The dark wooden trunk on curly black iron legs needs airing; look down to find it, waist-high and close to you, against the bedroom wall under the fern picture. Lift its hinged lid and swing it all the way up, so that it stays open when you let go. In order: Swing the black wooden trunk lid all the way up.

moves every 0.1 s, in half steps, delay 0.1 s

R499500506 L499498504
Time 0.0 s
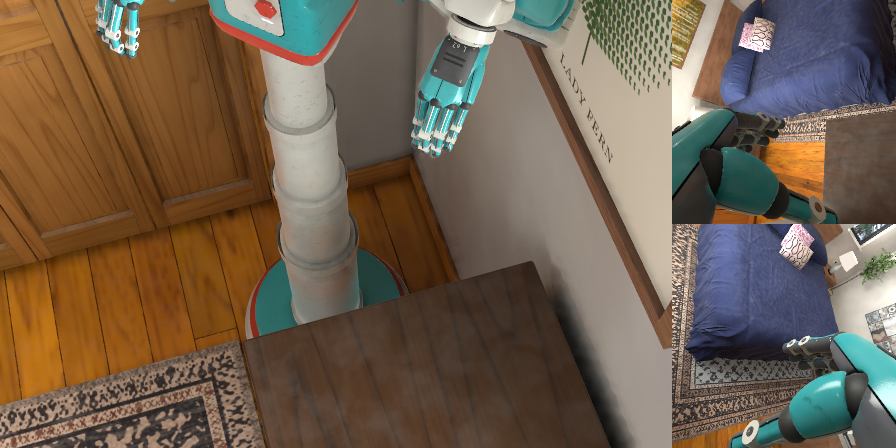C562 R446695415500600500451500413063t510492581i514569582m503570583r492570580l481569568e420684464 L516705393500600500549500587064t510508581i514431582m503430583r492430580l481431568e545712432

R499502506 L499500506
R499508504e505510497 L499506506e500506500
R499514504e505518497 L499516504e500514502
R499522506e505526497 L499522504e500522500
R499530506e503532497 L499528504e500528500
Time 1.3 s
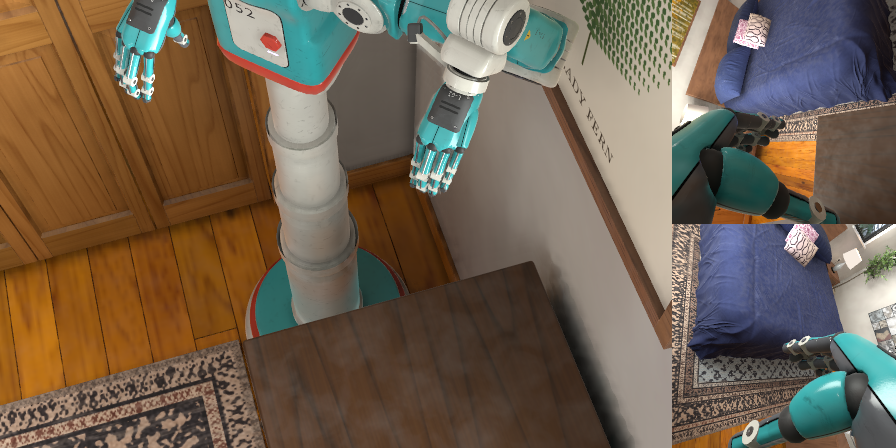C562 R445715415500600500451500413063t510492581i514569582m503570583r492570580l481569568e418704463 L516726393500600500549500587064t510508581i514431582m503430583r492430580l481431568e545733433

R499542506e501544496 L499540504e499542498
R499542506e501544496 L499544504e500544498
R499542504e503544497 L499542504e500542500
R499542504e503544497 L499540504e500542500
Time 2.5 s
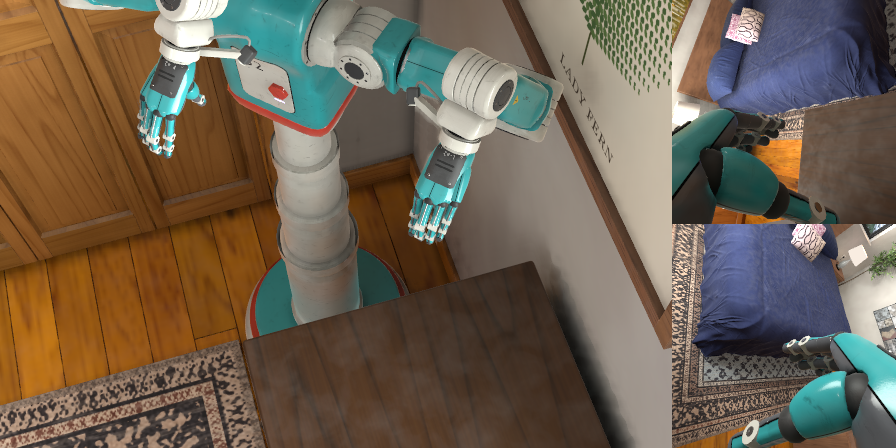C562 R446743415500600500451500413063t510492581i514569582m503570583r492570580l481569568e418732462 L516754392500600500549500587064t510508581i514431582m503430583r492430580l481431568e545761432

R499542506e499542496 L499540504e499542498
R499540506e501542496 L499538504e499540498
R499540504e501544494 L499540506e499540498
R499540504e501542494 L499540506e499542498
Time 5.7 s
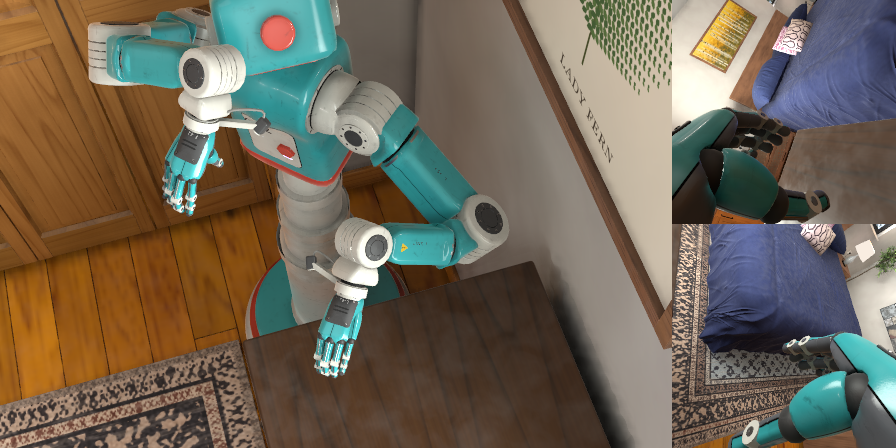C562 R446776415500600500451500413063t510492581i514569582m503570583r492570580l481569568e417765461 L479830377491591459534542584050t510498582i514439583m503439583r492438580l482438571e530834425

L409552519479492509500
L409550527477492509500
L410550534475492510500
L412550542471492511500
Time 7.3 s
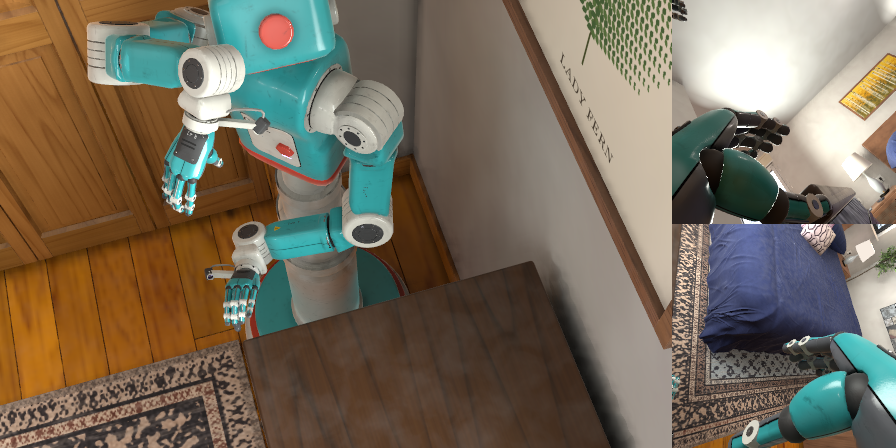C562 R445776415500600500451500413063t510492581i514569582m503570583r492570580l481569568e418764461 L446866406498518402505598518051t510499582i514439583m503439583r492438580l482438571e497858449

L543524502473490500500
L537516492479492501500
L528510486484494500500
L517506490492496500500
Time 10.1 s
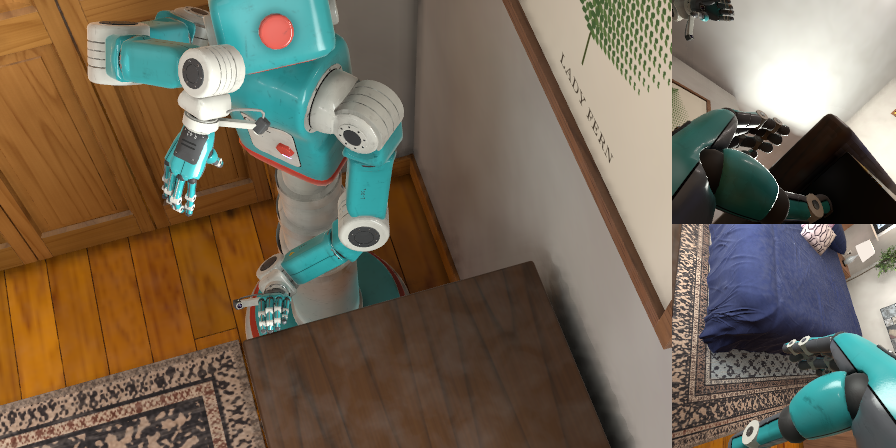C562 R445776415500600500451500413063t510492581i514569582m503570583r492570580l481569568e418764461 L457871402506497400504600498051t510500582i514439583m503439583r492438580l482438571e495857446

L502482500
L500476500
L500472498t499498501
L500470498498498501500
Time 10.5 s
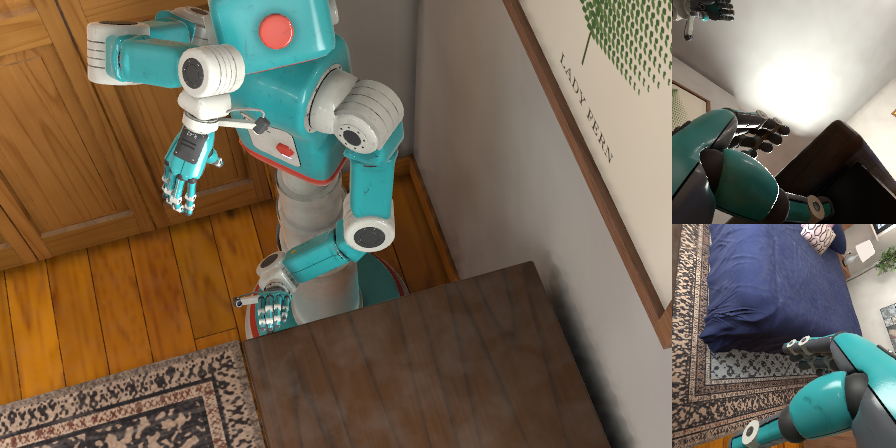C562 R445776415500600500451500413063t510492581i514569582m503570583r492570580l481569568e418764461 L457867402506498400504600498053t510501582i514439583m503439583r492438580l482438571e499857445

L500466498496498501500
L500458498493496502500t499490502
L503448497493494504500t498483503
L506442491490492508500t498478504
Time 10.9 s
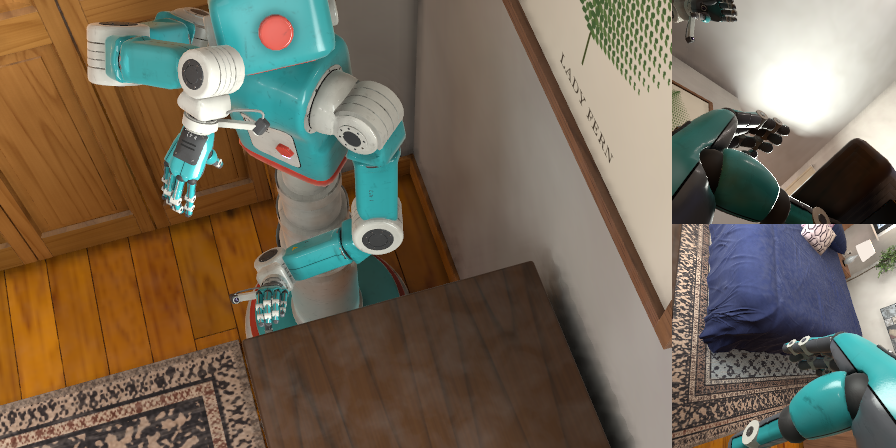C562 R445776415500600500451500413063t510492581i514569582m503570583r492570580l481569568e418764461 L457861401508496400502600496064t511514579i514439583m503439583r492438580l482438571e502857444

L509440488487490509500t498475503
L510442484486490509500t497474502
L512448484488490507500t497474501
L509466488491492504500t497476499
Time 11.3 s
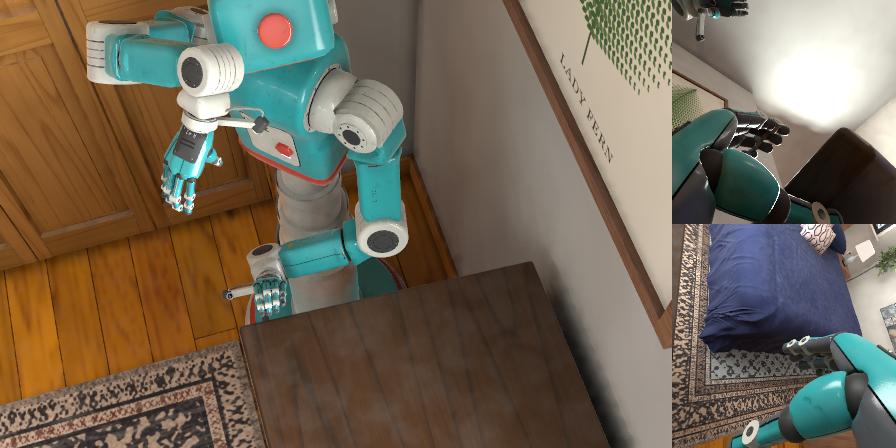C562 R445776415500600500451500413063t510492581i514569582m503570583r492570580l481569568e418764461 L458850400515490402497599489057t511505581i514439583m503439583r492438580l482438571e503856442

hold
Lt497480498
L504492499498500501500t496481498
hold
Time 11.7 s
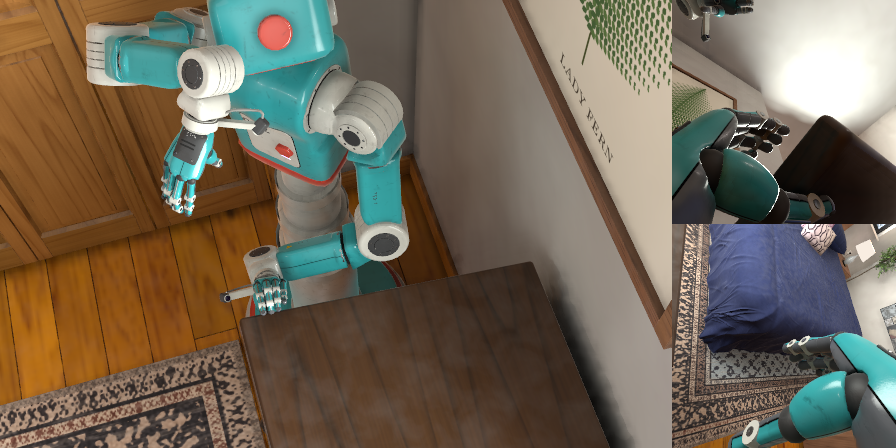C562 R445776415500600500451500413063t510492581i514569582m503570583r492570580l481569568e418764461 L459847399517488402496599487052t511500582i514439583m503439583r492438580l482438571e503856441

L504490499t496481498
L507472498493494504500
L513448499487488509500t495481498
L518426502485484513500e496498493
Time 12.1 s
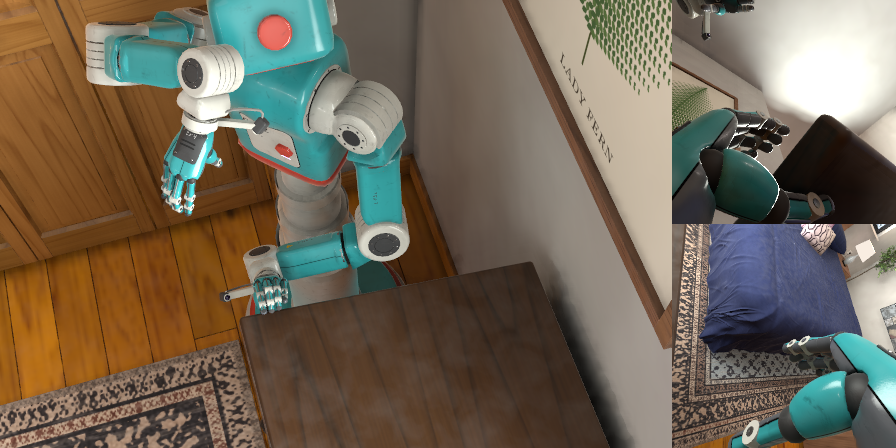C562 R445776415500600500451500413063t510492581i514569582m503570583r492570580l481569568e418764461 L459844399520486403494599485052t511500582i514439583m503439583r492438580l482438571e502856441

L523412506482480516500e493500496
L533402510479476520500t495481499e490498491
L538394511478474522500e488492481
L546392515480472522500
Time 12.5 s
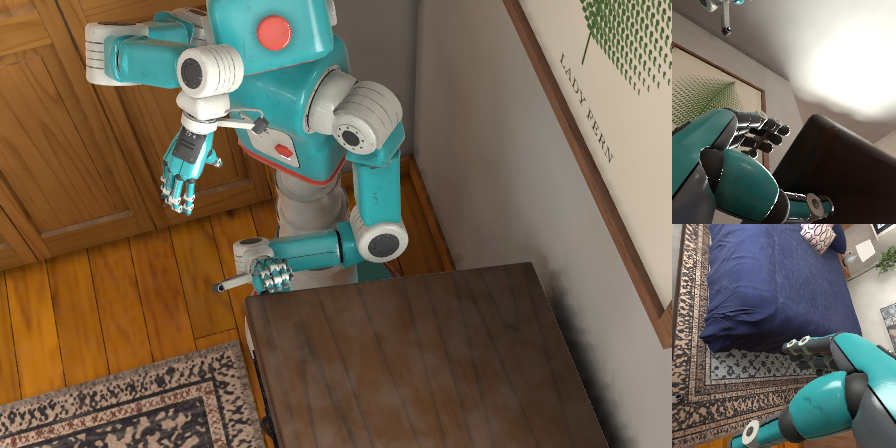C562 R445776415500600500451500413063t510492581i514569582m503570583r492570580l481569568e418764461 L464826401536479409485595472052t510501582i514439583m503439583r492438580l482438571e501855440

L554394517480472524500
L559396518480472524500
L565400520482472524500t496478499
L571404521484470525500
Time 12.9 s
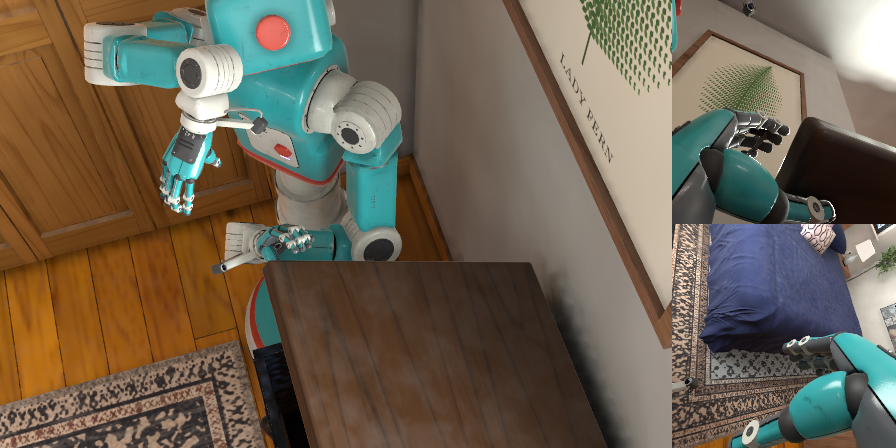C562 R445776415500600500451500413063t510492581i514569582m503570583r492570580l481569568e418764461 L475805404557477421476587457054t510502582i514439583m503439583r492438580l482438571e497853434

L577408523484470525500t496477499
L581412524484470525500
L585416524484470525500
L590422528486470523500
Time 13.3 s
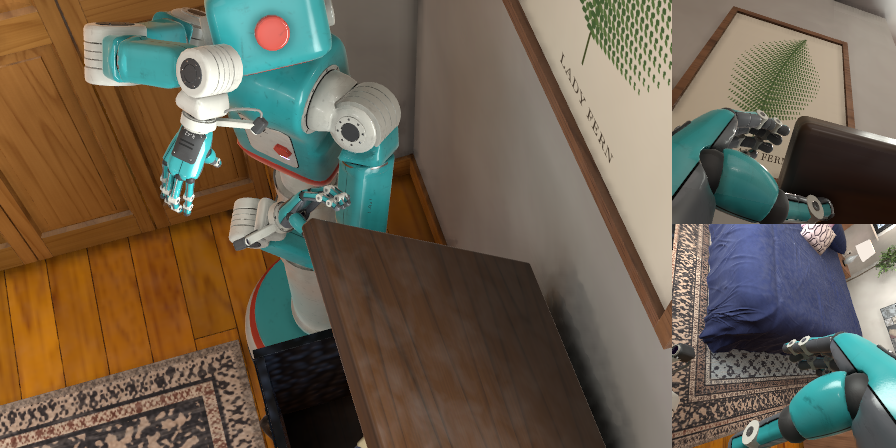C562 R445776415500600500451500413063t510492581i514569582m503570583r492570580l481569568e418764461 L490787409576482437471577443052t510500582i514439583m503439583r492438580l482438571e492847425

L594428529486470523500
L596432529486468523500t496481499
L599436532488468524500
L603444533488468524500t496484499
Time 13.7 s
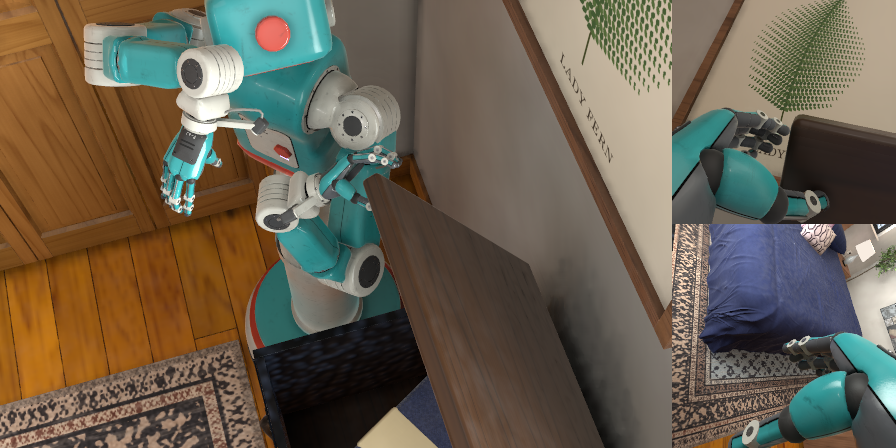C562 R445776415500600500451500413063t510492581i514569582m503570583r492570580l481569568e418764461 L508773415590492457472566430047t509496582i514439583m503439583r492438580l482438571e491836415

L605450534489468522500t496486499
L607456536489468522500
L607462536489468520500t497489499
L599470532489470518500t498491499
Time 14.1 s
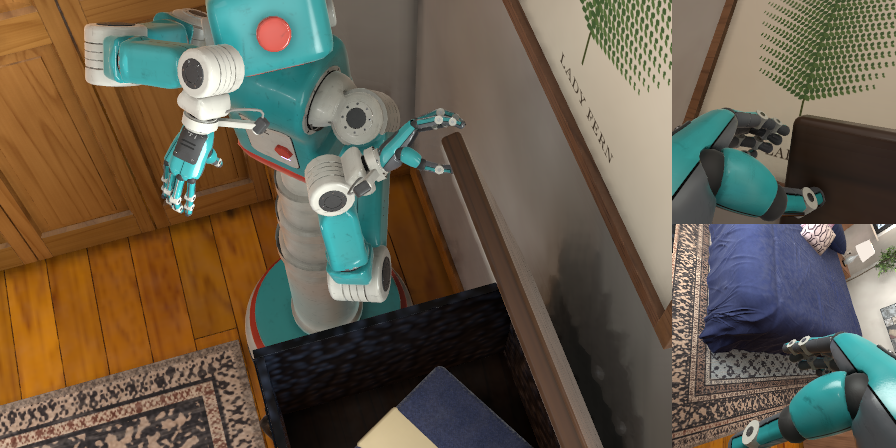C562 R445776415500600500451500413063t510492581i514569582m503570583r492570580l481569568e418764461 L530763422597505478479555419044t508493583i514439583m503439583r492438580l482438571e498822407

L590476528492474517500t499493499e556460491
L574484524495478513500t500495499
L559490520496482509500t501497500
L546492515496486507500t501499500
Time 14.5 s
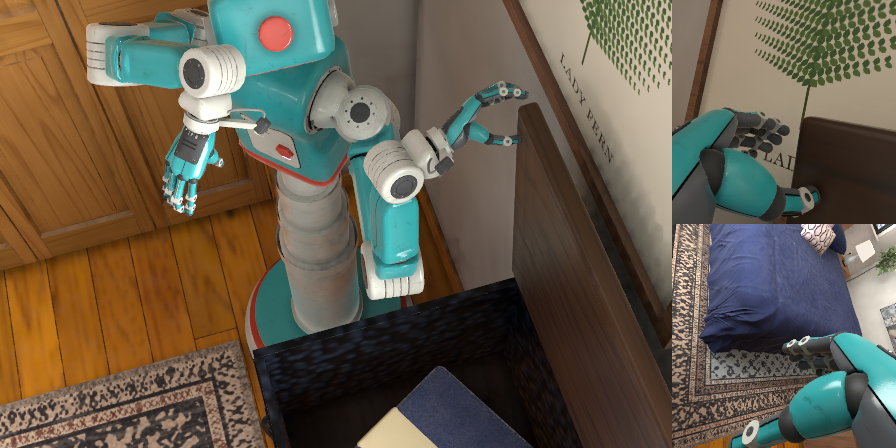C562 R446776415500600500451500413063t510492581i514569582m503570583r492570580l481569568e418764461 L547759427599515496489549414043t507491582i514439583m503439583r492438580l482438571e508815406

L534494512497488505500t502501500
L520498509t503502500
Lt503503500
Lt503504501
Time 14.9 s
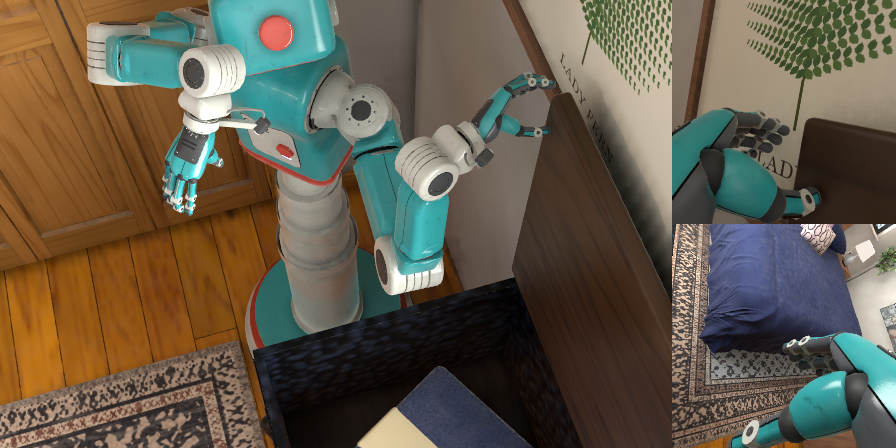C562 R446776415500600500451500413063t510492581i514569582m503570583r492570580l481569568e418764461 L553759429598518502493547412044t507493582i514439583m503439583r492438580l482438571e511814406

Lt503505500
Lt503505500
L501498504
L505496505t501503500
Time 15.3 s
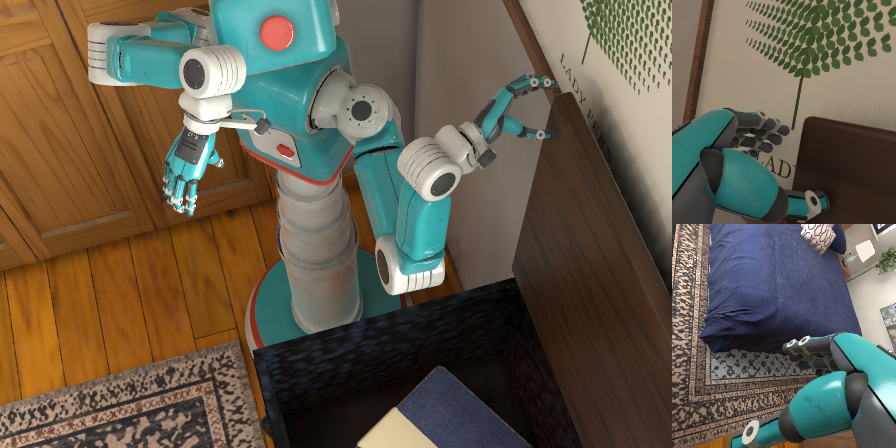C562 R446776415500600500451500413063t510492581i514569582m503570583r492570580l481569568e417765461 L553759429598518502493547412050t511498582i514439583m503439583r492438580l482438571e511814406

L507496506t500501500
L509498506
L511500507
L513500507t500499500
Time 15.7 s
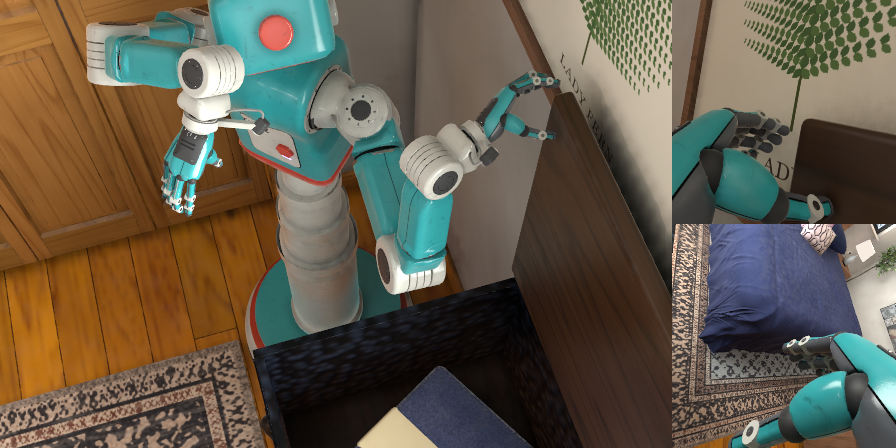C562 R445776415500600500451500413063t510492581i514569582m503570583r492570580l481569568e418764461 L555759429598518502493547412052t510501582i514439583m503439583r492438580l482438571e512813407

L513500507
L511498507
L509498506
L509498506
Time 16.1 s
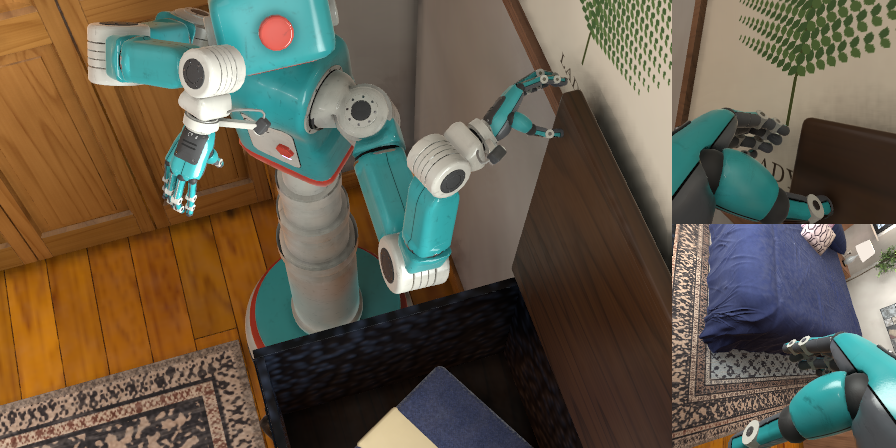C562 R446776415500600500451500413063t510492581i514569582m503570583r492570580l481569568e418764461 L557759430598518502493547412052t510500582i514439583m503439583r492438580l482438571e513813407

L511500507
L513500507t500498501
L501500502
Lt500496501
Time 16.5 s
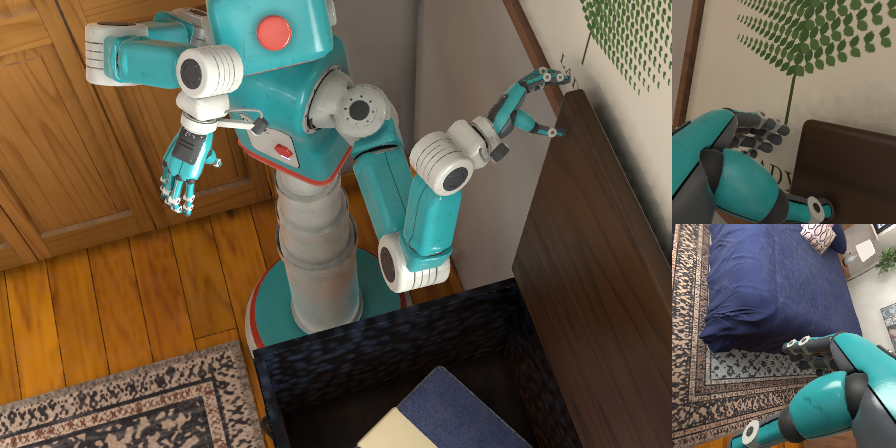C562 R445776415500600500451500413063t510492581i514569582m503570583r492570580l481569568e418764461 L557758430598518501492547412054t510502582i514439583m503439583r492438580l482438571e513813407

hold
Lt500496500
hold
hold
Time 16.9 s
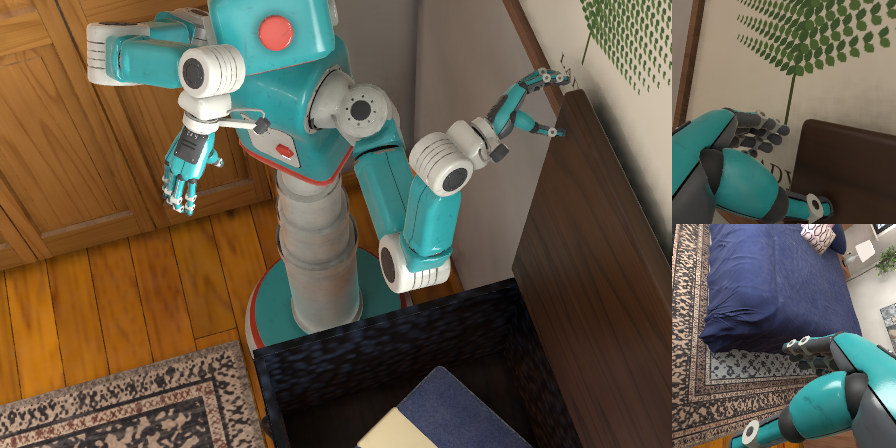C562 R445776415500600500451500413063t510492581i514569582m503570583r492570580l481569568e418764461 L557758430598518501492547412052t510500582i514439583m503439583r492438580l482438571e513813407

L472500497t500504500i500494500m500493500r500493500l500494497
L441500488t501507499i500492499m500491500
L415500477i500493499r500493500l500494497
L401498474t500505499m500497500
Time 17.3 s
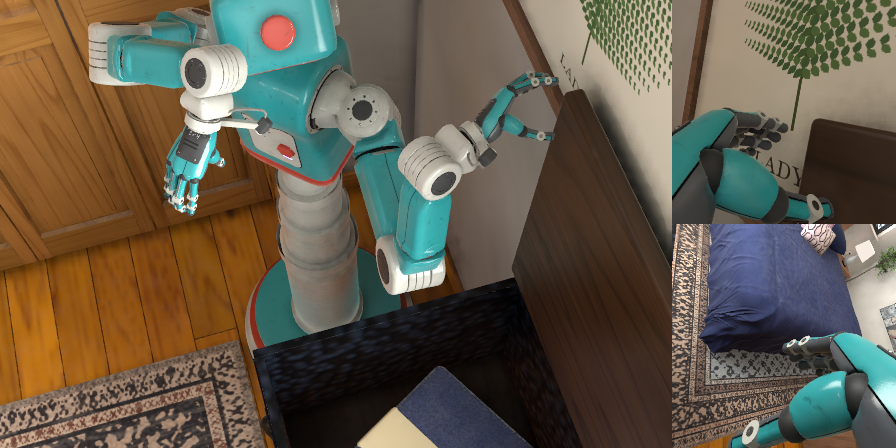C562 R446776415500600500451500413063t510492581i514569582m503570583r492570580l481569568e417765461 L550759427598518502493547412062t510504582i514433582m503432583r492432580l482434569e508814406

L407498478
L426500482
L459500492
L485500501
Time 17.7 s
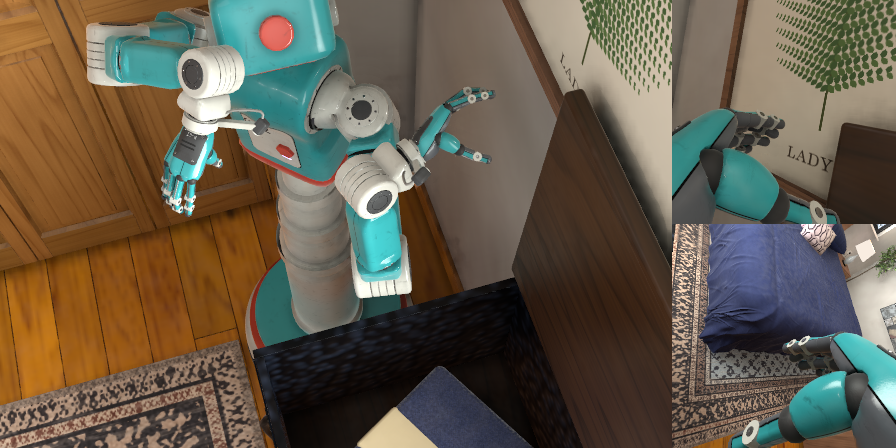C562 R445776415500600500451500413063t510492581i514569582m503570583r492570580l481569568e417764461 L532759422598518502493547412064t510508581i514430582m503430583r492430580l481431568e500814405

hold
hold
hold
hold
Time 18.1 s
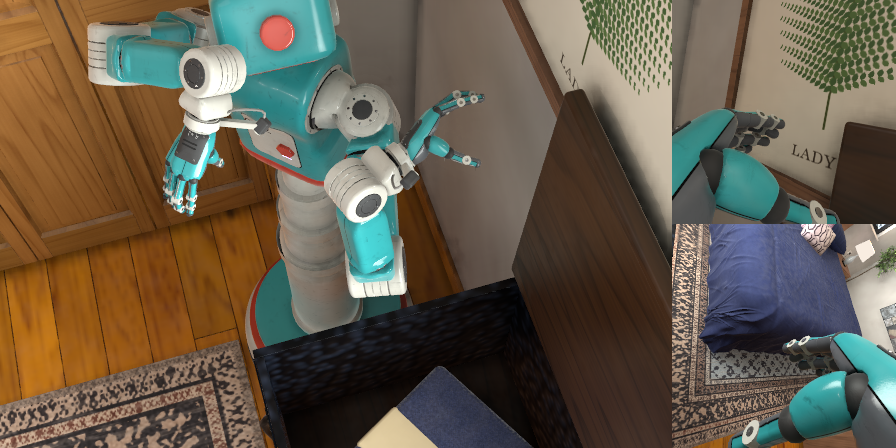C562 R446776415500600500451500413063t510492581i514569582m503570583r492570580l481569568e417764461 L531759422598518502493547412064t510508581i514430582m503430583r492430580l481431568e500814405

hold
hold
hold
hold
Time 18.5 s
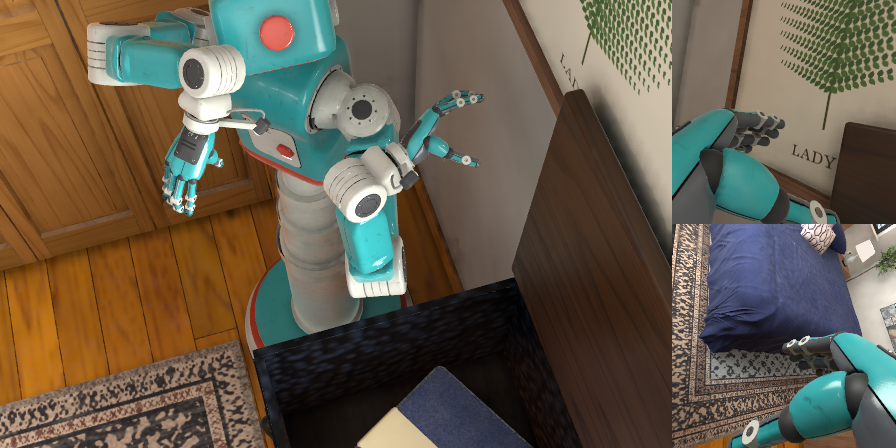C562 R446776415500600500451500413063t510492581i514569582m503570583r492570580l481569568e417764461 L531759422598518502493547412064t510508581i514430582m503430583r492430580l481431568e500814405

hold
hold
hold
hold
